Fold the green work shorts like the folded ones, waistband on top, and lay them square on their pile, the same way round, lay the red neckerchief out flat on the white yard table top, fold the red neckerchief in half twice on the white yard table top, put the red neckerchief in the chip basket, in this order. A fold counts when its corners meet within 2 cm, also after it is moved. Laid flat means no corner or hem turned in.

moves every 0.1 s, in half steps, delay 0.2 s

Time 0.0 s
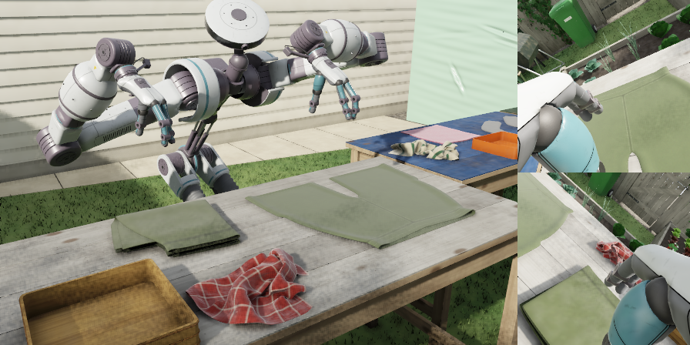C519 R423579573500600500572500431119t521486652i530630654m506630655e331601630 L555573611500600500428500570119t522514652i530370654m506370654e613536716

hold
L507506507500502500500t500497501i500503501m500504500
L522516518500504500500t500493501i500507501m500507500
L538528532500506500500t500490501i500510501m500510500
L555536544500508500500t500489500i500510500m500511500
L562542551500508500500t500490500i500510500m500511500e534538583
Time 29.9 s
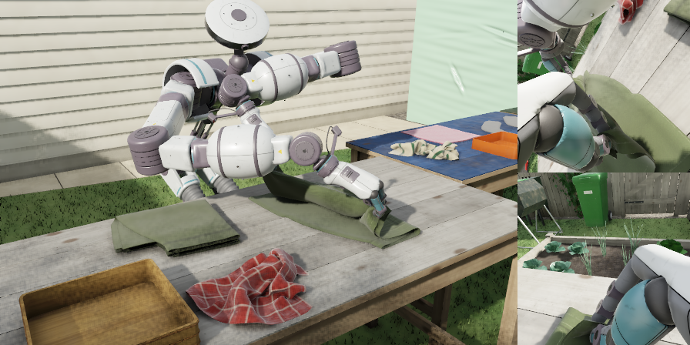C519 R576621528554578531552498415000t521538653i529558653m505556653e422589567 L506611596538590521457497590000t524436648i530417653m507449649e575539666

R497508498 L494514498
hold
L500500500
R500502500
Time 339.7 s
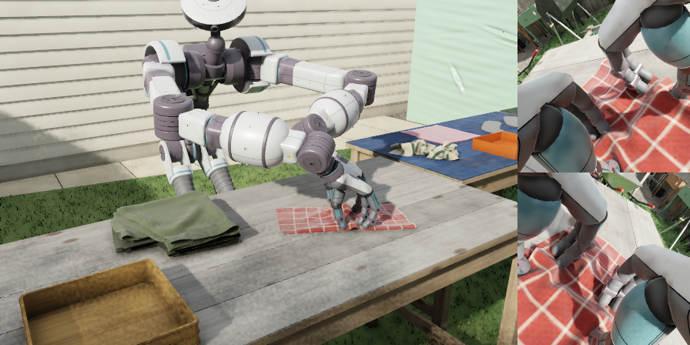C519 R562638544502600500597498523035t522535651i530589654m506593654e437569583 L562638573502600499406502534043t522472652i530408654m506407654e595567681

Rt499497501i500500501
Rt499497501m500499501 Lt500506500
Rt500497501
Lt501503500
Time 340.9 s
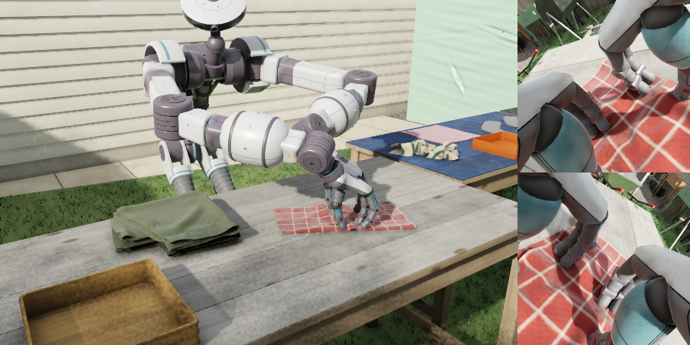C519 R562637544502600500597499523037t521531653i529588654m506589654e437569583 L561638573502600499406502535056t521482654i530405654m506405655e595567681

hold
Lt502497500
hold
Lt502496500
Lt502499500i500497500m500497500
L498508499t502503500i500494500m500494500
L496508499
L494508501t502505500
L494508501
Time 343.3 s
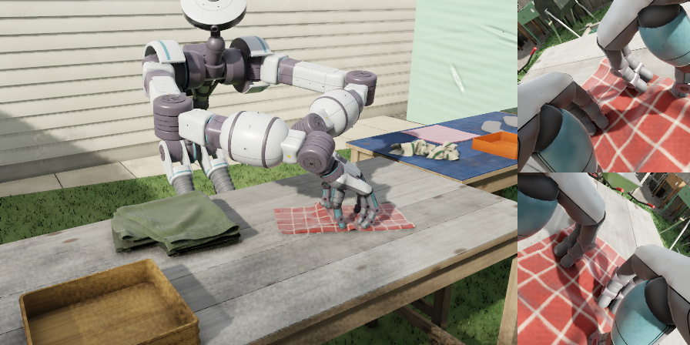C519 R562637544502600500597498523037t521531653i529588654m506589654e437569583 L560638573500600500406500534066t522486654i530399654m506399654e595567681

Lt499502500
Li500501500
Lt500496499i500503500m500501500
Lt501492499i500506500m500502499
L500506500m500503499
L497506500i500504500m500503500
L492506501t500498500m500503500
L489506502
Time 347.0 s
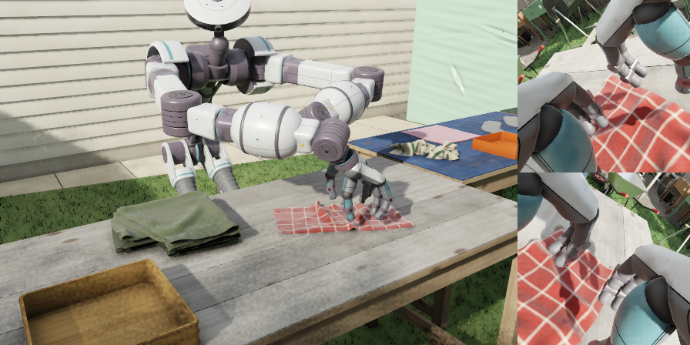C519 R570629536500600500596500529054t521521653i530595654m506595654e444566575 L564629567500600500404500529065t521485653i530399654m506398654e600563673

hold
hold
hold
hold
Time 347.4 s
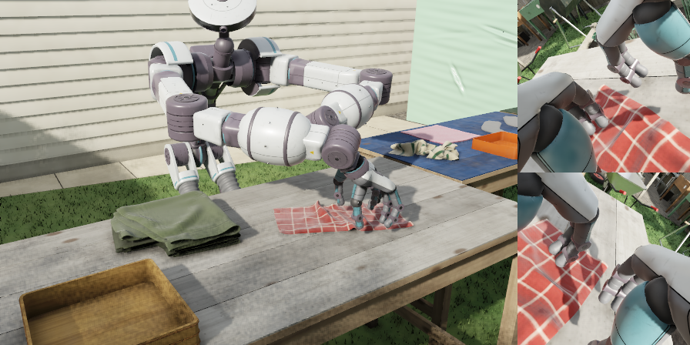C519 R572629531500600500596500529054t521521653i530595654m506595654e449566569 L566629561500600501404500530065t521485653i530399654m506398654e604563666

hold
hold
hold
hold
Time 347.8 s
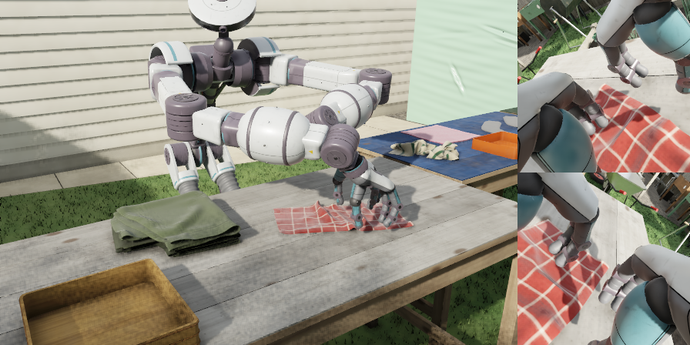C519 R572630530500600500596500529054t521521653i530595654m506595654e448566569 L567630561500600501404500530065t521485653i530399654m506398654e604563667

hold
R512502504t500501500i500499500m500499500 L512502504t500498500i500501500
R522500511500498500500t500505500i500496500m500496500 L524500512500498500500t500494500i500505500m500504500
R537498521500496500500i500492500m500495500 L538498522500496500500t500491500i500508500m500507500
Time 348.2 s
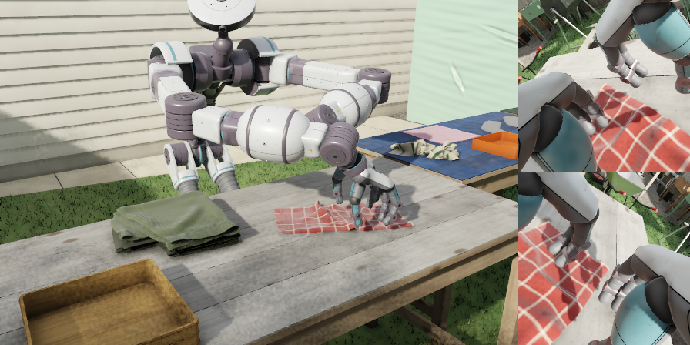C519 R572629531500600500596500529054t521521653i530595654m506595654e448566569 L566629562500600500404500530065t521485653i530399654m506398654e604563667

R543498526500494500500i500495500m500495500 L546498528500494500500t500489500i500510500m500510500
R548500529500492500500t500503500i500495500m500495500 L551500529500494500500t500490500i500511500m500511500e523496536
R549500528500492500500t500503500i500496500m500495500 L554502528500492500500t501500500i500501500m500500501e525490540
R548500529500494500500t500503500i500497500 L551500529500492500500t501491499i500506499m500502500
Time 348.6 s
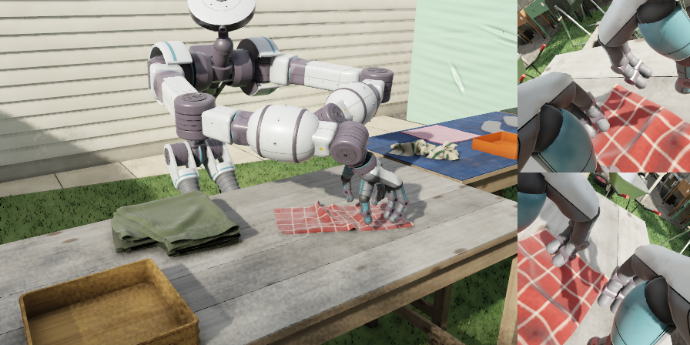C519 R579629535500600500595500532043t521525653i530589654m506589654e454566571 L574629566500600500404500527047t521475653i530408654m506407654e607563671

R550500530500494500500t500503500 L550500530500492500500t500501500i500502500m500501500
R548504532500494500500t500499500m500501500e550496523 L547504531500494500500t500498500i500504500m500505500
R547508531500494500500t500505499i500496499m500498499 L544510531500494500500t499500501m500505500
R541512529t500500501i501500500m500500501 L538516527t500496500i500502500m500501500
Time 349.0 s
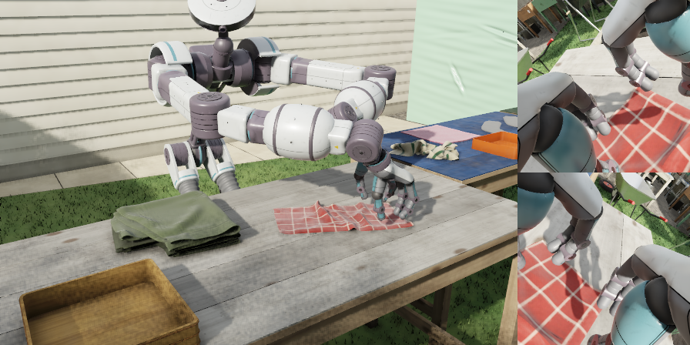C519 R589629541500600501593500536036t522528653i530585654m506585654e464567575 L584629572500600500402500522038t522470653i530414654m506410654e612562679

R535514527498496499500t500500501m500500501 L531518522500496500500t501484497i500510498m500504499
R523514519t500506499i500496499m500498499 L523518516t500499500i500500501m500501500
R515512513500498500500t500502500i500501501m500500499 L512514511500498500500t500495499i500503499m500503499e505500511
L504508505t499508502i500495501m500500501
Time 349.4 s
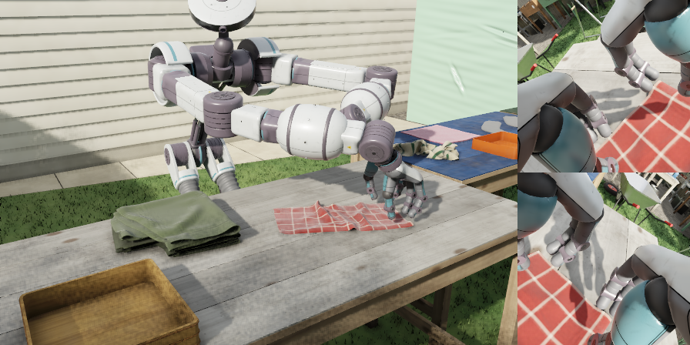C519 R597632547500600500592500539036t521529653i530585654m506585655e473567580 L592632577500600500402500519025t522462652i530419653m506414654e615564686

Ri500503501m500501501
R500500500
hold
hold
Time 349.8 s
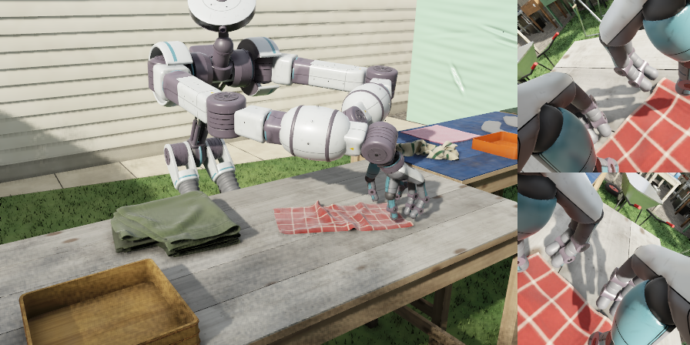C519 R598633548500600500592500540034t521531653i530585655m506585654e475568581 L593634578500600500402500518033t521468653i530415654m506415655e616564687

hold
hold
hold
L499500502
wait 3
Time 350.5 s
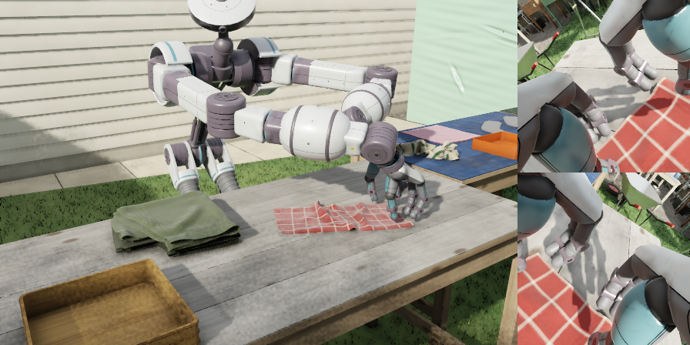C519 R598633548500600500592500540034t521531653i530585655m506585655e475568581 L592634578500600500402500518033t521469653i530415655m506415655e616564687

R498506499 L500504500
R496510499499498502500 L498508499500500503500
R493514500 L497512500
R493512500499500502500 L497512500
L498508499499500502500
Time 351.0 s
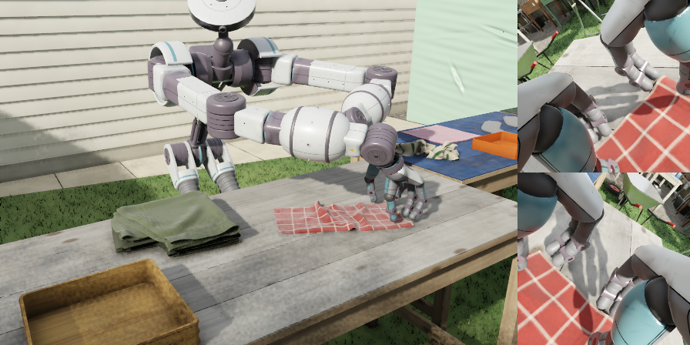C519 R598634548499600500592501540034t521531653i530585655m506585655e475569581 L592635578499600500402499518033t521469653i530415655m506415655e616564687

R498502499
L500500500
hold
hold
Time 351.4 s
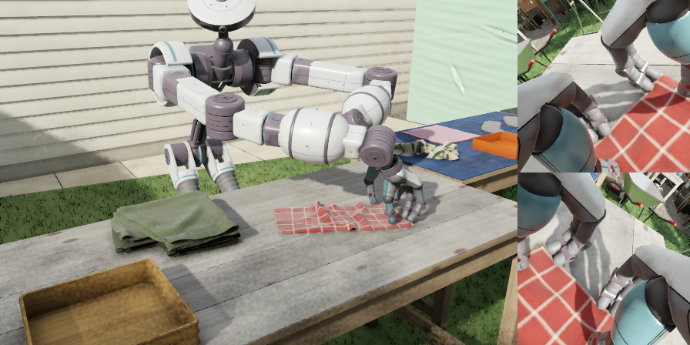C519 R597635548499600500592501540034t521531653i530585655m506585655e474569581 L592636578498600500402498518033t521469653i530415655m506415655e615565687

R500502500 L500502500
R500506500 L500506500
R500508500 L500508500
R500510500 L500510500
R500510500 L500508500
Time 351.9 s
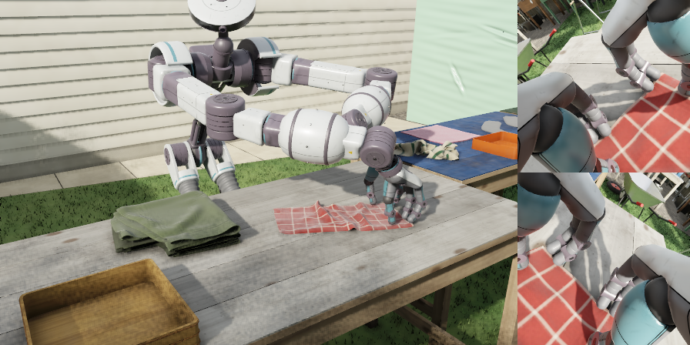C519 R597636548499600500592501540034t521531653i530585655m506585655e475570581 L592637578498600500402498518033t521469653i530415655m506415655e615566688

R500510500 L500510500
R500510500 L500510500
Rm500501500
R500510500i500501500
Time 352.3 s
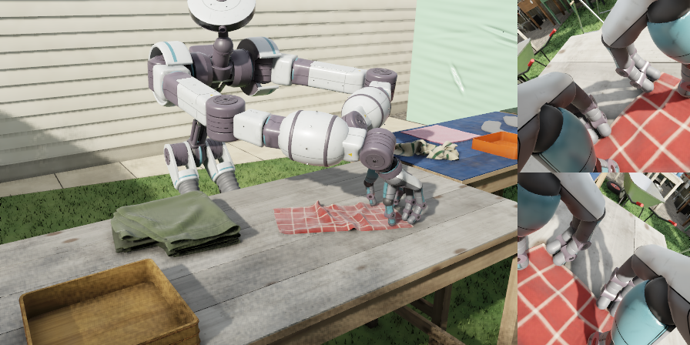C519 R597637548499600500592501540033t521531653i530585655m506585654e475571581 L592638578498600500402498518033t521469653i530415654m506415654e615566688

R500512500 Lm500499500
hold
L500510500
Ri500502500m500502501
Lt501501500
hold
Ri500502501 Lm501499501
Rm500502501
hold
Li499499500m500499501
L501510498501500498500t500501499
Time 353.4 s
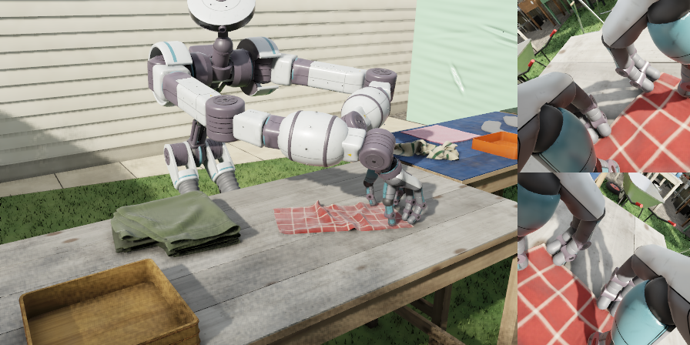C519 R597637548500600500592500540033t521531653i530585654m506585654e475571581 L592638578499600500402499518034t522469653i530415654m506415654e615567688

Rm500502501
Ri501503501m500503501 Li500499501
Li500499500
Lt500495500i500503500m500501500
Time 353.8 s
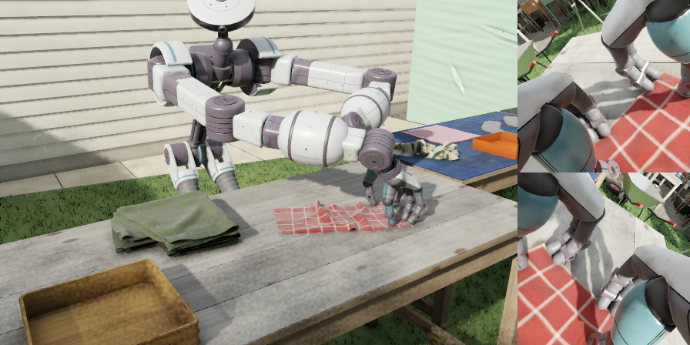C519 R597637548500600500592500540034t521531653i530585655m506585654e475571581 L592638578500600500402500518034t521470652i529415655m506415654e615567687

Lt501490499i500506499m500503499
R498512499t500504500i500497500m500497500 L497510500500500503500t501482496i500511497m500506498
R495512497t500506500i500495500m500495500 L493508500t502474492i500517495m500509497
R491512496i500494500 L492508501t502477493i500516495m500509498
R489512495t500505500i500494500m500495500 L492506501m500507499
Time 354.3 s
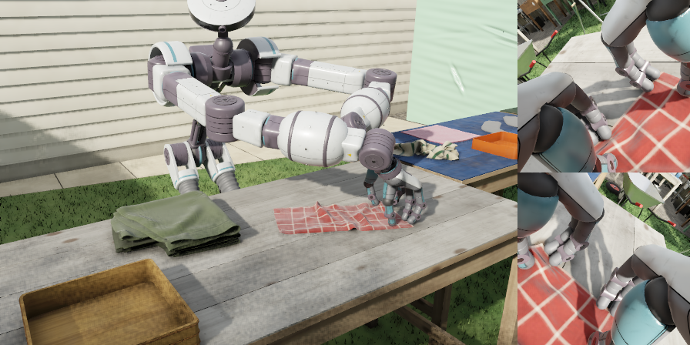C519 R597637548500600500592500540031t521533653i530584655m506584654e475571581 L591638578499600500402499518016t522457650i529422653m506419653e615567687

R489512492499500502500t500504500i499494500m500495500 L492504501t501490497i500510497m500505499
R489512492t500504500i499494500 L492504501t501489496i500512496m500504499
R490512490t500505500i499498499m500495500 L492506501t501489496i500513496m500504500
R490514490t500505500m500495500 L492506501t501488496i499515496m500504500
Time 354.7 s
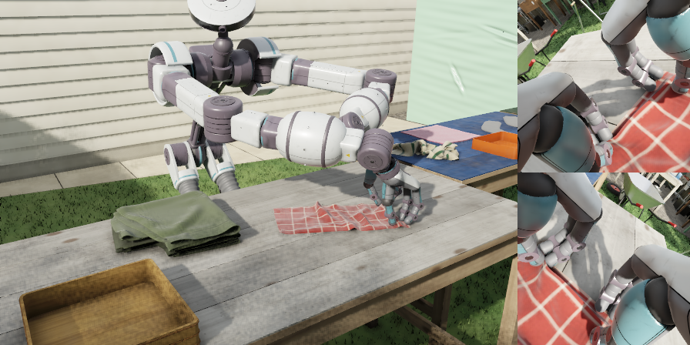C519 R596637548500600500592500540020t522538653i530579655m506578654e473571580 L590638578499600499402499518000t523446648i530427652m506428651e615567687

R491512491t500505500m500495500 L492506501t501487495m500504499
R490512493t500505500i500499500m500495500 L492508501t501486495i499517495m500505499
R491512491t500505500i500499500m500495500 L492508501t501485494m500505499
R493512493t500505500m500495500 Lt501484494i500518494m500505499
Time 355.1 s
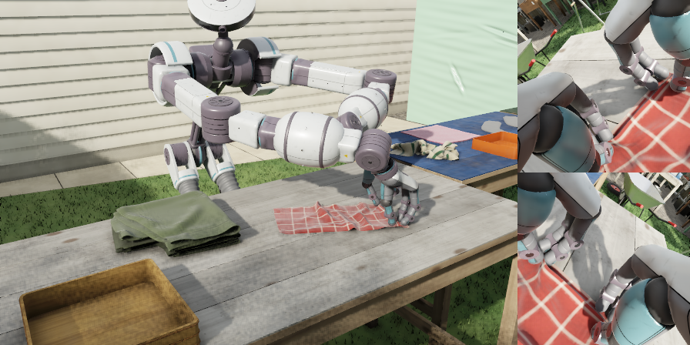C519 R594637547500600500592500540012t522544654i530580655m506572654e471571580 L589638579499600499402499518000t523446649i529427653m506430651e615567687

Rt500505500m500495500 L496510502t502483493m500505498
Rt499505500m500495500 Lt501482493i499519493m501505498
Rt499505500m500495500 L497510500m501505499
Rt499507499m500494499
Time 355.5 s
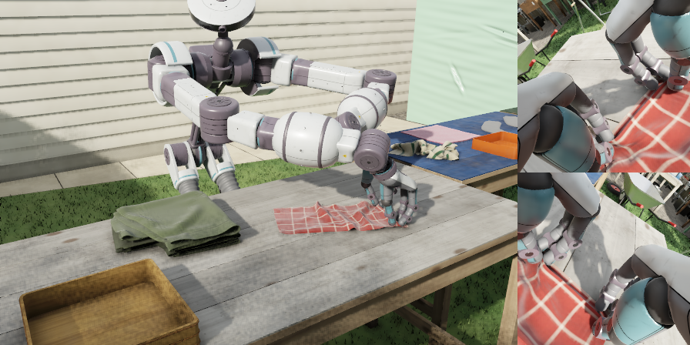C519 R593637547500600500591500540004t522549654i530581655m506567655e471571579 L588638579499600499402499518000t524446650i530428654m506433651e615568686

R496514492t501513496i499491498m501495498 Lt502481492i500520492m500505498
Rt502524490i499484495m501491495
Rt503533485i499479493m501488493 Li500521492
Lm500505498
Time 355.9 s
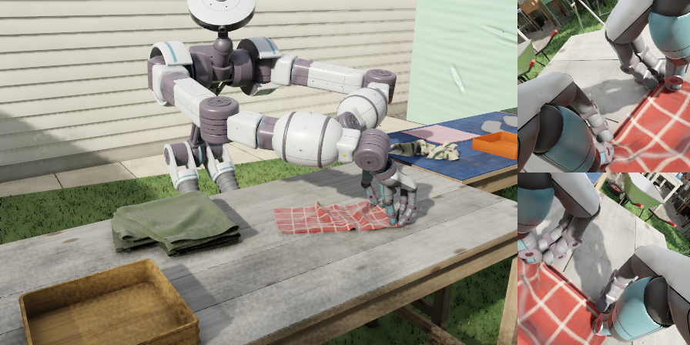C519 R593637547500600500591500540000t522552654i530578654m506566656e470571579 L588638579499600499402499518000t523446650i530427654m506434652e615568686

hold
Rt502529486 Lt501480491
Li498521492
Rm501496498
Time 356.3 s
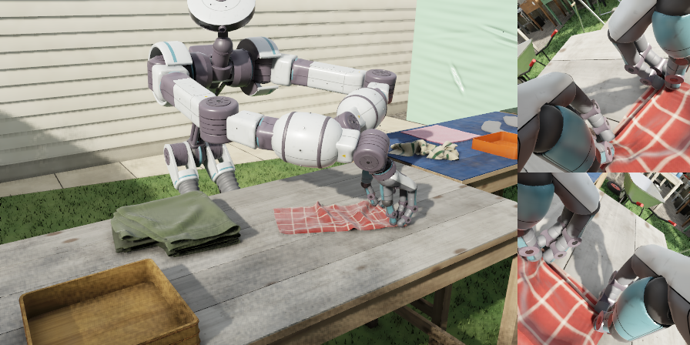C519 R593637546500600499592501540000t522557652i530574653m506559652e470571579 L587638579499600499402499518000t524446650i531428654m506436651e615568686

Rt503526487
R501510498 L500510500t501479491m501504499
R501504498 L500504500i499521492
R500496497 L500496500503500500500
R497486498502500501500 L498486499i499522492m500504498
R497474498 L496474499t501478490i498522491e499482494
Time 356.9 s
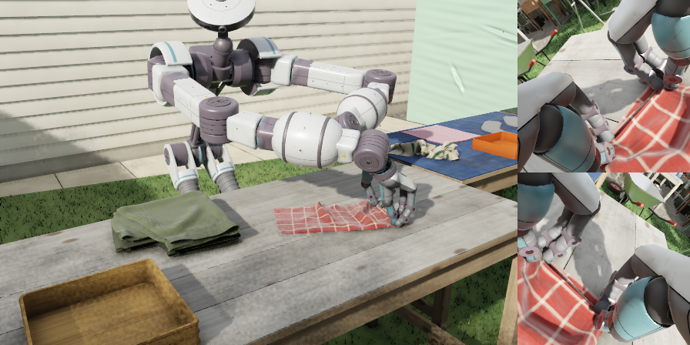C519 R593637546500600499592501540000t522557652i530574653m506559652e470571579 L587638579499600499402499518000t524447651i530428655m506437652e615568686

R496468499501500498500 L494468498
R493466500 L494466498m500504498
R491472499 L491472499
R491472499 L490470497i499522491
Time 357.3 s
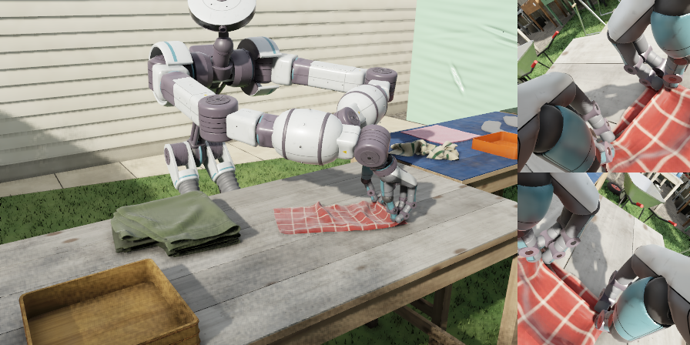C519 R593633546500600500592500540000t522557652i530574653m506559652e469569578 L587633578500600500402500518000t524447651i530429655m506437652e615565685

R490472500e485480490 L488472499
R487472498 L488472499
R488474496 L488474499
R491478499 L490478497
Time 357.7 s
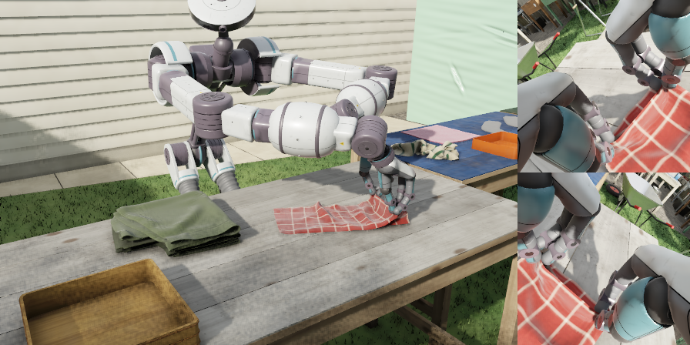C519 R591627546500600500592500540000t522557652i530574653m506559652e466566576 L585628578499600500402499518000t524447651i530429655m506437652e614563685

R493484500 L494484498
R496488499 L496488499
Le500490497
hold
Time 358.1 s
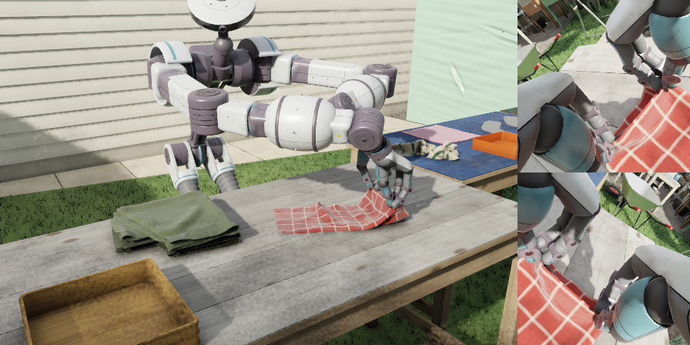C519 R589623546500600500592500540000t522557652i530574653m506559652e463564574 L583623578499600500402499518000t524447651i530429655m506437652e614561683

hold
hold
hold
R503506500 L504506501
R506510502 L507510500
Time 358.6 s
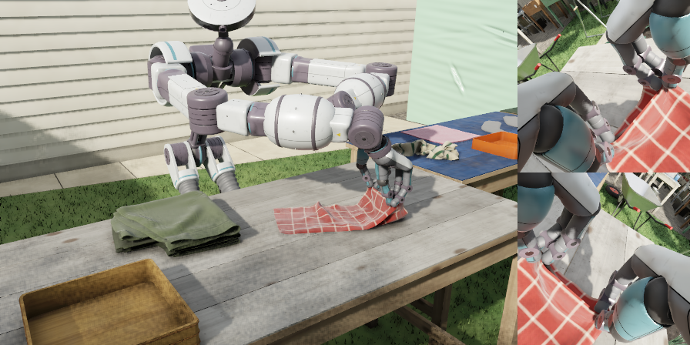C519 R588622546500600500592500540000t522557652i530574653m506559652e463563574 L583622578499600500402499518000t524447651i530429655m506437652e614560683

R510518503 L513518502
R515522503500502500500 L515522503
R516526502 L517524504
R516524502 L515524503500500497500
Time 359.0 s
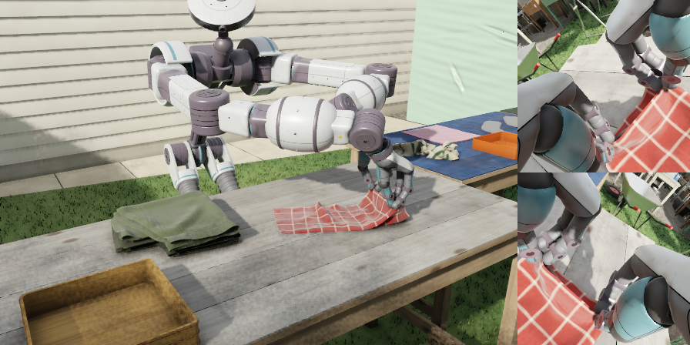C519 R590624546500600500592500540000t522557652i530574653m506559652e464564575 L584624578499600500402499518000t524447651i530429655m506437652e614561684

R513522502 L515524503
R513522502 L515526503
R513524502 L515526503
R513526502 L513526502500500497500e502502504
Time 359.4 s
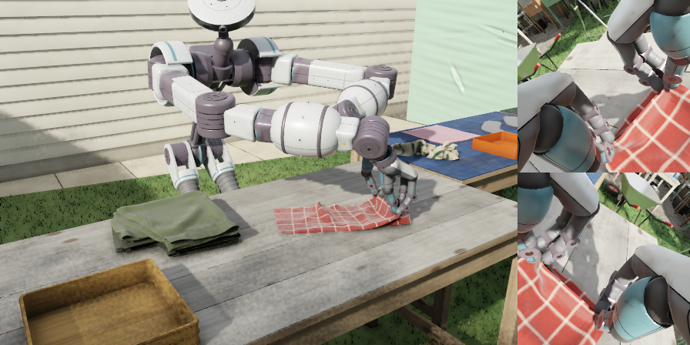C519 R593629546500600501592500539000t522557652i530574653m506559652e468567577 L588629579501600500402500518000t524447651i530429655m506437652e615563685

R510526500e516506509 L510526503
R507522500 L503526502500500497500
R501516498498500499500 L494520501498500496500
R497512500 L486516500499500494500
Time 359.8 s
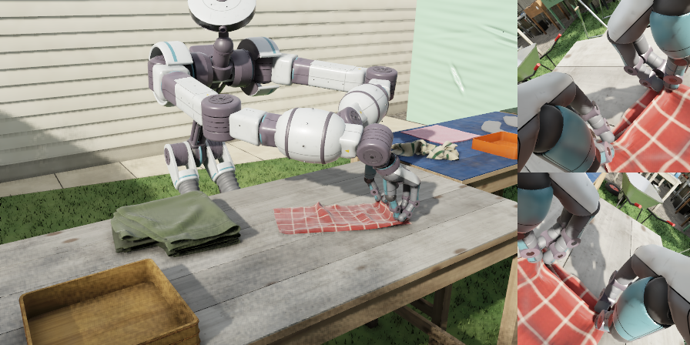C519 R595634546500600501592500539000t522557652i530574653m506559652e472570579 L590634579502600500402502518000t524447651i530429655m506437652e615564686

R494506498 L481508499
R494502498 L480504498
R494500498 L484502498
L488502499
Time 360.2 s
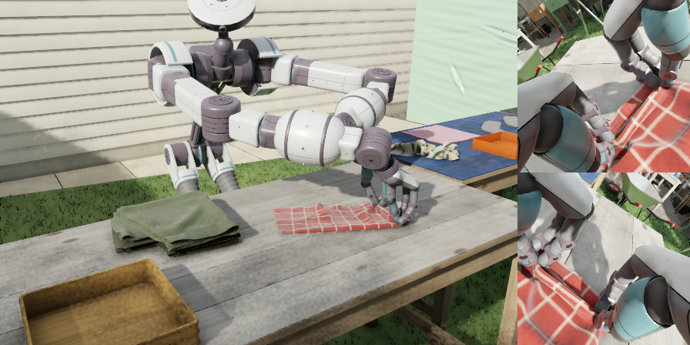C519 R595636547500600500592500539000t522557652i530574653m506559652e472570579 L588637579504600500402504518000t524447651i530429655m506437652e614566685

R498500499 L493500500
hold
hold
hold
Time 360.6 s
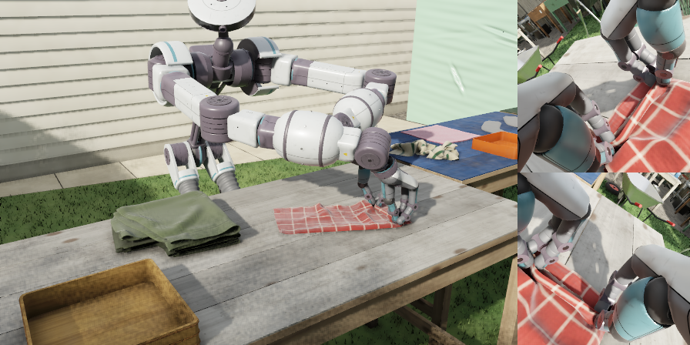C519 R594636546500600500592500539000t522557652i530574653m506559652e471570579 L585637579504600500402504518000t524447651i530429655m506437652e613567684

L503502500t501481492i499519492m501501499
L506504499500500497500t499499498i499504497m500490501
L507504500t498519502i499488499m500478503
L507504500500500497500t498526503i499483500m500481502
L508502499t498527503i500481501m500482502
L508502499t499521501i500490500
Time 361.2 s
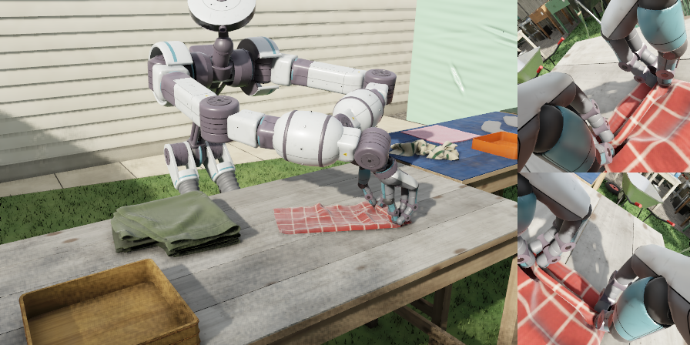C519 R594636546500600500592500539000t522557652i530574653m506559652e470570579 L586638578506600499402506518001t523449650i530428654m506428653e613567683

L507504500t499516500i500497500
L507506500t499512500
L508506499i500501500
L508506499
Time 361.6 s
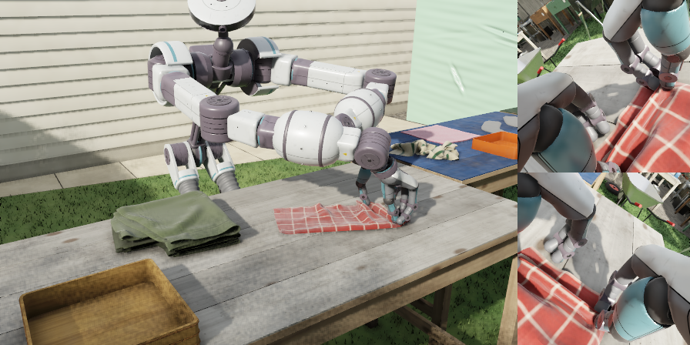C519 R594636546500600500592500539000t522557652i530574653m506559652e471570579 L588637578506600499402506518044t522475653i530410654m506411655e614567684

L508506499t499503501
L507506500502500501500t499501501
L507506500t499498501
L508506499t499496501
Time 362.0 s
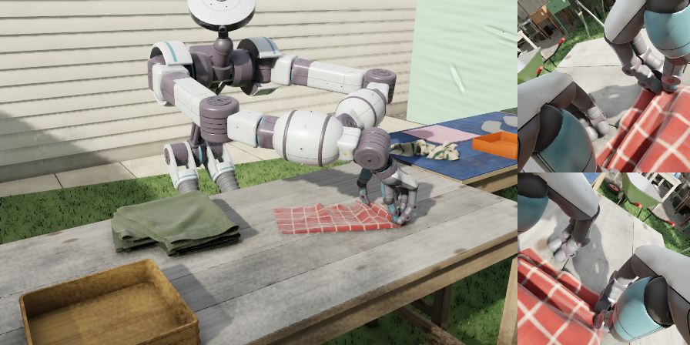C519 R594636546500600500592500539000t522557652i530574653m506559652e470570579 L589637578506600499402506518050t521481653i530411654m506410655e614567684

L508506499500500500500t500494500
L507506500t500494500
Lt500494500
L504506501t500494500
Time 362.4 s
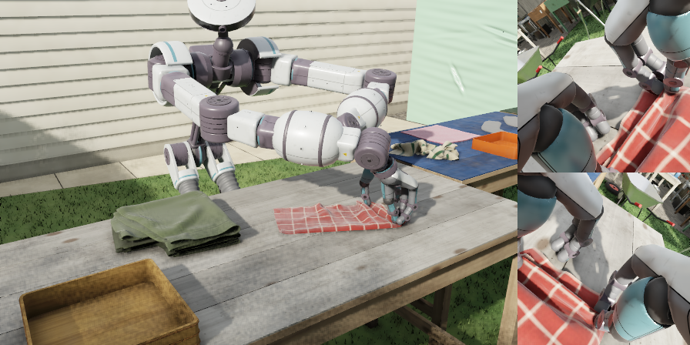C519 R594636546500600500592500539000t522557652i530574653m506559652e470570579 L590637577504600500402504518048t520479654i530411654m506410655e614567685

Lt501494500
hold
hold
Lt501497499
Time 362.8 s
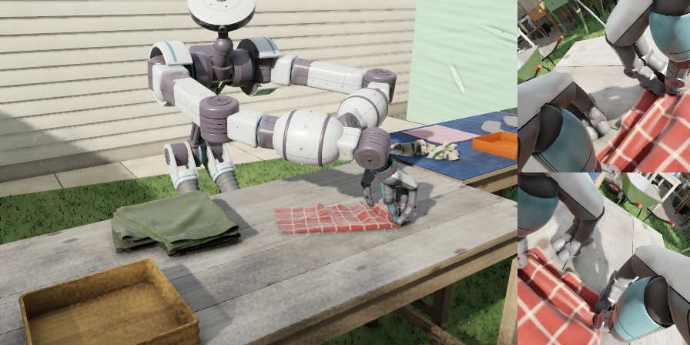C519 R594636546500600500592500539000t522557652i530574653m506559652e470570579 L591637578504600500402504518043t521474654i530411654m506410655e614567685

hold
L503504500
L503500500t501499500
L500498500t501500500
L497498500t501501500
L494500498
L491500499t500502500
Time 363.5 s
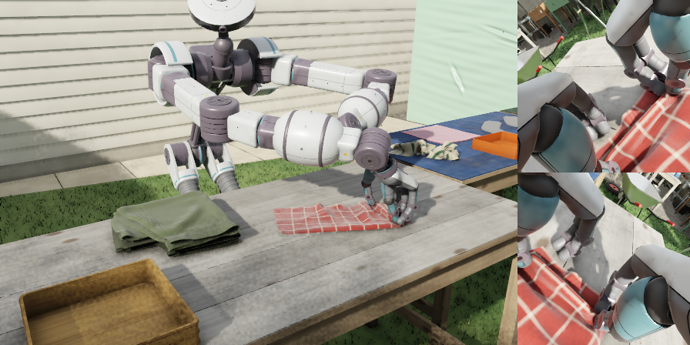C519 R594636546500600500592500539000t522557652i530574653m506559652e471570579 L591637578504600500402504518040t522471653i530411654m506410655e614567685

L491500499
L491500499e500494497
L491500499
L491500499
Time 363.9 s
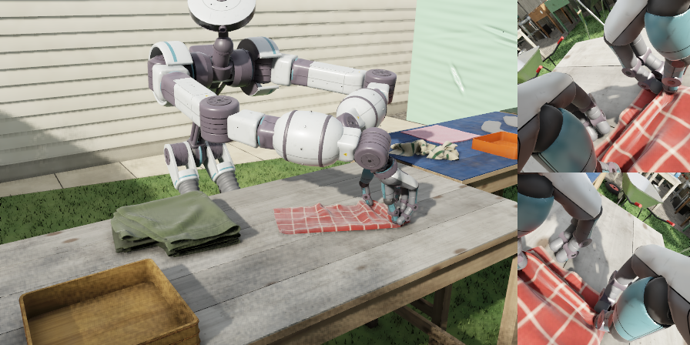C519 R594636546500600500592500539000t522557652i530574653m506559652e470570579 L590637577505600500402505518041t522473653i530411654m506410655e614567684

L493500500
hold
hold
hold
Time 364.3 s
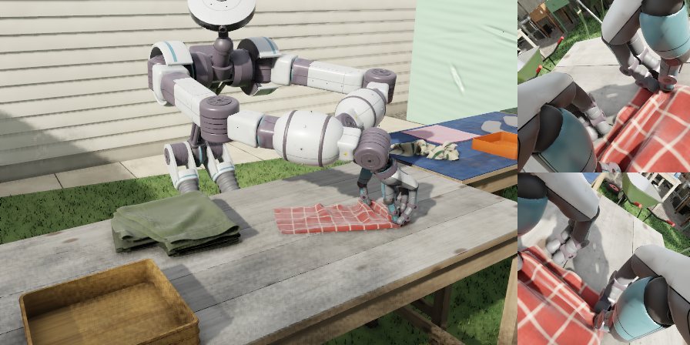C519 R594636546500600500592500539000t522557652i530574653m506559652e471570579 L588637577505600500402505518041t522473653i530411654m506410655e613566683

L497500500t500497500i500503500m500504500
L493500500t500496500i500504500m500506499
L493500500i500504500
L494500501t499497500i500504500m500504500
L496500502t500499500i500501500m500501500
L497502500499500502500t500489498i500507498m500503499
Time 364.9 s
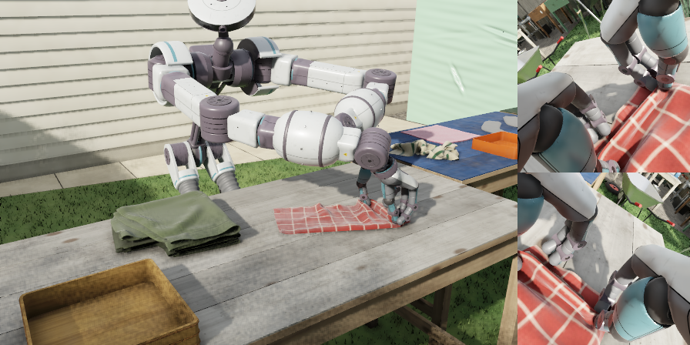C519 R594636546500600500592500539000t522557652i530574653m506559652e471570579 L587637577505600500402505518034t522469653i530414654m506415654e613567683

L500502500501500506500t500499500i500501500m500501500
L503502500500500510500t500496500i500503500m500502500
L503502500501500513500t501490498i500507499m500504499
L503504500502500514500t500502501i500499501m500499501
